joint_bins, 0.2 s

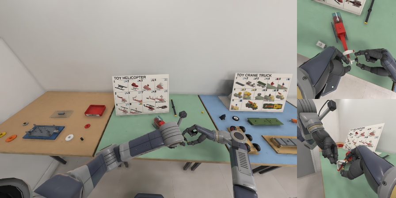R joints 68 26 -48 79 102 -98 -44, 413 -196 75, -21 80 -56, 66 54 52, 25, tips 14 18 124, 16 71 125, 6 44 68, -10 41 61, -21 40 54. L joints -12 43 -55 99 23 -102 132, 378 -160 81, -6 -70 -71, -63 -52 57, 0, tips 15 -36 124, 16 -57 125, 6 -44 75, -10 -40 66, -22 -39 59. Torso joints 530. Base. Camera 118 3 601, 77 4 -64, 5 -100 0

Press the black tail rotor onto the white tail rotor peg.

129 126 128 130 127 128 130 26 128 128 128 128 128 128 128 128 128 128 128 128 128 128 128 127 129 129 125 128 129 128 0 128 128 128 128 128 128 128 128 128 128 128 128 128 128 128 128 128 128 128
